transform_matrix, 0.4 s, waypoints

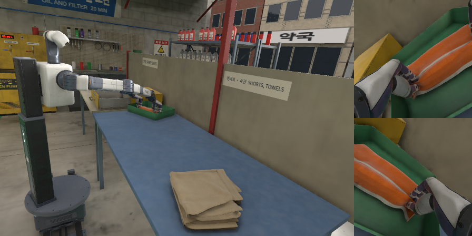R 800 -215 47, 9 6 -99, 99 11 10, 5, tips 18 31 125, 22 51 126, 3 50 127, -13 47 122, -27 49 110. L 785 4 47, 10 -6 -99, -99 0 -10, 5, tips 16 -31 125, 21 -50 126, 3 -51 127, -13 -48 122, -28 -49 109. Base. Camera -447 -1544 580, 73 62 -30, 67 -74 8
right matrix: -0.117 0.989 0.091 0.800 0.992 0.111 0.063 -0.215 0.053 0.098 -0.994 0.047; gripper: 0.005; thumb: 0.018 0.031 0.125; index: 0.022 0.051 0.126; middle: 0.003 0.050 0.127; ring: -0.013 0.047 0.122; little: -0.027 0.049 0.110
left matrix: -0.005 -0.995 0.102 0.785 -0.998 -0.001 -0.063 0.004 0.063 -0.102 -0.993 0.047; gripper: 0.005; thumb: 0.016 -0.031 0.125; index: 0.021 -0.050 0.126; middle: 0.003 -0.051 0.127; ring: -0.013 -0.048 0.122; little: -0.028 -0.049 0.109
base: 0.000 0.000 0.000

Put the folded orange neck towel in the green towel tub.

right matrix: -0.106 0.993 0.061 0.795 0.993 0.103 0.050 -0.218 0.043 0.066 -0.997 0.050; gripper: 0.000; thumb: 0.020 0.071 0.106; index: 0.018 0.027 0.113; middle: 0.005 0.037 0.120; ring: -0.012 0.047 0.121
left matrix: 0.016 -0.997 0.070 0.780 -0.998 -0.020 -0.052 0.006 0.053 -0.069 -0.996 0.049; gripper: 0.000; thumb: 0.020 -0.071 0.106; index: 0.018 -0.027 0.113; middle: 0.005 -0.036 0.119; ring: -0.013 -0.047 0.121
